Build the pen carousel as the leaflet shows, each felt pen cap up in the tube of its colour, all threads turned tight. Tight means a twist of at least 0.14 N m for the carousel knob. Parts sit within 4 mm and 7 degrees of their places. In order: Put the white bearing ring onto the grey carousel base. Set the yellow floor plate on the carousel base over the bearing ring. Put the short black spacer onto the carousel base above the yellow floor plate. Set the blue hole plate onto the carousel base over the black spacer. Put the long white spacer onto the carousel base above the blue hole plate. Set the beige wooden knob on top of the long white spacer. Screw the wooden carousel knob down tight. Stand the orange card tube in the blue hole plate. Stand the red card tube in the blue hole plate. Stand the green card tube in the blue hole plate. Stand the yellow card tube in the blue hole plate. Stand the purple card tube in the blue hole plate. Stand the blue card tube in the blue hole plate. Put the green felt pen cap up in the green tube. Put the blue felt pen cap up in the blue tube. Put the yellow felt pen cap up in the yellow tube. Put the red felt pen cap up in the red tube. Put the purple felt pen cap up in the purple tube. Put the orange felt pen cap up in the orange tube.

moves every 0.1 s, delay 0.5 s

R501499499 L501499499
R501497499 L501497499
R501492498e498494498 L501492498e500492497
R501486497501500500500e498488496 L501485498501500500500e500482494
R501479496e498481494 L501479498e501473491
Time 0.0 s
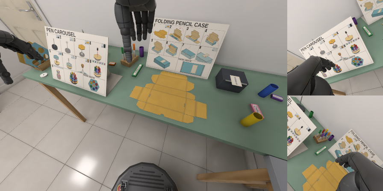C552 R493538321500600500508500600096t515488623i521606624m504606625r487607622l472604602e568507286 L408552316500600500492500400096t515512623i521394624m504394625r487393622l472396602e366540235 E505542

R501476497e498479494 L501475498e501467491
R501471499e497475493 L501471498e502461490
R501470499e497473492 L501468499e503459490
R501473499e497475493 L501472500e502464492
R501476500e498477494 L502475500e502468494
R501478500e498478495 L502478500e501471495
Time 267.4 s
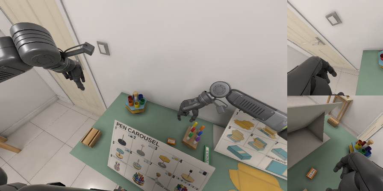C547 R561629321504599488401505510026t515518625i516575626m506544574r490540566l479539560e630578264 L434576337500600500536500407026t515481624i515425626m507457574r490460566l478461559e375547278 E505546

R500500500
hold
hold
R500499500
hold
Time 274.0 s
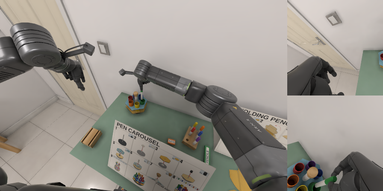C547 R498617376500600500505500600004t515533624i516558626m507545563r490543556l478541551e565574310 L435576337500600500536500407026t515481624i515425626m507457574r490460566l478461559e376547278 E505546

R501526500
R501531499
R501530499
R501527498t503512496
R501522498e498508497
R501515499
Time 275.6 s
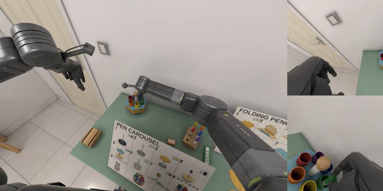C547 R498638377501600499505501600003t517533624i516558626m507545563r490543556l478541551e562584307 L435576337500600500536500407026t515481624i515425626m507457574r490460566l478461559e376547278 E505546

R502501499
R501503499
R500502499
hold
hold
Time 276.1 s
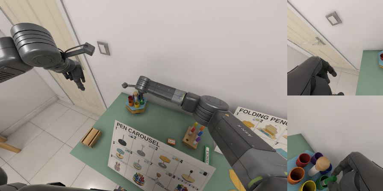C547 R498637377500600502505499600004t517533624i516558626m507545563r490543556l478541551e564584307 L435576337500600500536500407026t515481624i515425626m507457574r490460566l478461559e376547278 E505546

hold
Rt500508498i501491497
Rt500503499i500497499
Rt500499500i500501500
Ri500501500
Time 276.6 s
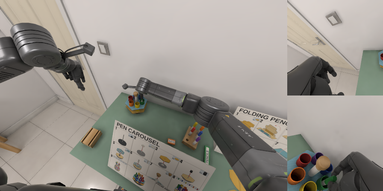C547 R498638377499600502505498600003t517533624i516558626m507545563r490543556l478541551e564585307 L435576337500600500536500407026t515481624i515425626m507457574r490460566l478461559e376547278 E505546

Rt500498500i500502500
Rt500498500i500502500
Rt500495500i499506500m500500502r500499501l500499501
Rr500499502l501498503
Rt499499500m500499507r500498506l500498505
Rm500499504r500499504
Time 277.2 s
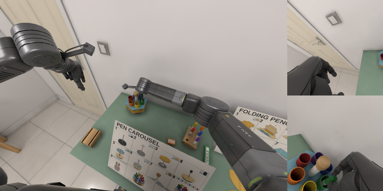C547 R498638377500600502505498600006t516531624i516560626m507545563r490543556l478541551e564585307 L435576337500600500536500407026t515481624i515425626m507457574r490460566l478461559e376547278 E505546

R502496498m500499506l500500502
R505487496498498500500m500500505r500500502l501500502
R512479492495495500500m500500505
R527484482489488499500r500500502
R542497471483481498500r500500502l500500502
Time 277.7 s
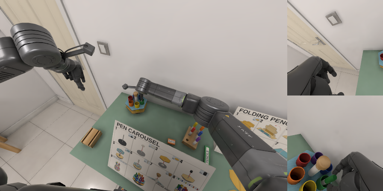C547 R498638377499600502505498600013t515527624i515566626m507544568r490541561l478539555e564585307 L435576337500600500536500407026t515481624i515425626m507457574r490460566l478461559e376547278 E505546

R551506465480476498500r500500502e550496489
R554507462480474500500r500500502l500500502e550495486
R555506461482472502500r500500502e550498481
R554505460484470503500
R554504459488468505500
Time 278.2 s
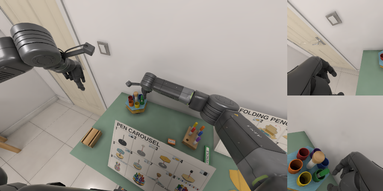C547 R507633370502599489491511599012t515528624i515566626m507543574r490541563l479539558e576582306 L435576337500600500536500407026t515481624i515425626m507457574r490460566l478461559e376547278 E505546

R554502459491467508500
R555500458496467510500
R555499458499466511500
R555497458504465512500
R554495458507465513500
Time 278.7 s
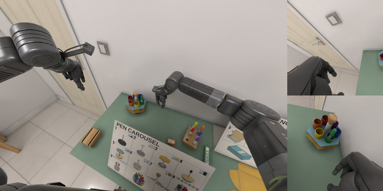C547 R533636351512593466447535577012t515528624i515566626m507543574r490541566l478539560e599582296 L435576337500600500536500407026t515481624i515425626m507457574r490460566l478461559e375547277 E505546

R551494459509466512500
R550494460511467512500
R546494463512468511500e527485454
R543496465512471511500
R531505474509478508500
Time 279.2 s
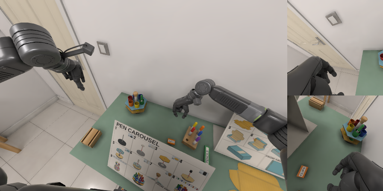C547 R559635332513596475409521534012t515528624i515566626m507543574r490541566l478539560e621582276 L434576337500600500536500407026t515481624i515425626m507457574r490460566l478461559e375547277 E505546

R519514484505487505500
R507513494502494502500
hold
hold
R500499500
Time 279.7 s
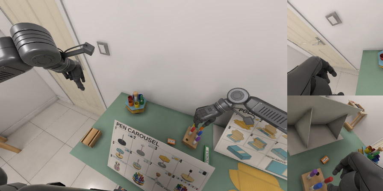C547 R581634317502600498401501488012t515528624i515566626m507543574r490541566l478539560e634576255 L434576337500600500536500407026t515481624i515425626m507457574r490460566l478461559e375547278 E505546

hold
hold
hold
R499499500
hold
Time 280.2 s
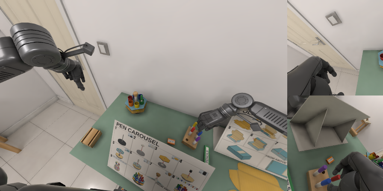C547 R583638315500600499402500483012t515528624i515566626m507543574r490541566l478539560e634577253 L434576337500600500536500407026t515481624i515425626m507457574r490460566l478461559e375547278 E505546

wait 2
R499507500t500498500i500502499
R499515500
R499520499
R500518499
R500512499
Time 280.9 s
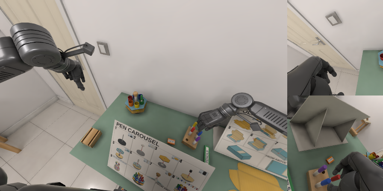C547 R582638315500600499402500483012t515528624i515566626m507543574r490541566l478539560e634577254 L434576337500600500536500407026t515481624i515425626m507457574r490460566l478461559e375547278 E505546

hold
hold
hold
Rt500505500i500497500
hold
